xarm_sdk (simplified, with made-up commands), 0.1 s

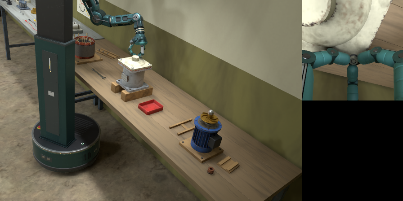R 102 -486 224, -1 0 -100, 67 74 -1, 14, tips 0 -14 137, 16 9 136, -12 7 137. Base. Camera -1611 -1150 986, 82 25 -51, 37 -92 13
arm.set_servo_cartesian([101.8, -485.7, 223.8, -179.6, -0.2, 138.1])
arm.set_gripper_position(78)
arm.move_thumb(0.0, -13.6, 137.0)
arm.move_index(15.6, 9.0, 136.5)
arm.move_middle(-11.7, 6.7, 136.9)
base.move(0.0, 0.0, 0.0)

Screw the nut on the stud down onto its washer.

arm.set_servo_cartesian([102.0, -484.8, 223.7, -179.6, -0.2, 115.6])
arm.set_gripper_position(57)
arm.move_thumb(0.0, -14.6, 137.0)
arm.move_index(16.1, 8.7, 136.7)
arm.move_middle(-6.7, 3.7, 136.9)
